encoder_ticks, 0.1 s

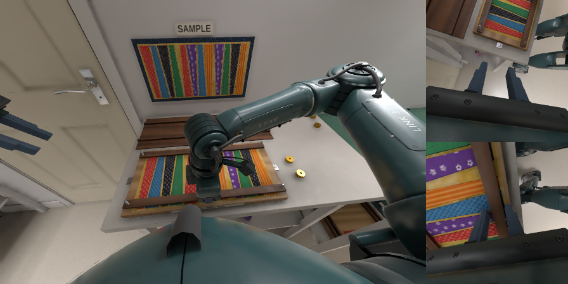R joints 95 20 -96 126 -88 83 17, 287 -22 43, 0 0 -100, -100 3 0, 29. L joints 135 83 -120 102 -50 89 116, 385 342 193, 3 -57 -82, -100 -6 0, 35. Torso joints 333. Base. Head -8 45. Camera 110 -11 414, 70 -10 -71, -14 -99 0
3132,2274,955,3478,1043,2998,2244,29,3585,2994,685,3209,1482,3062,3365,35,333,0,0,2048,1957,2559

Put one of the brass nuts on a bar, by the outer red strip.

3163,2324,970,3486,1085,3014,2200,34,3583,2995,683,3212,1480,3059,3363,35,336,0,0,2048,1957,2559
